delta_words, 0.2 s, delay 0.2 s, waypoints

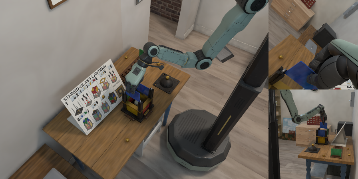R -3 1018 782, -18 98 -1, -59 -12 -80, 0, tips 20 47 148, 30 64 150, 8 64 150, -14 52 67. Base. Camera 1285, 0 79 61, 100 -1 0

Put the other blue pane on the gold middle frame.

R down 7 tipaway 1t502517494i499491497m499491496r500499501 B500500500
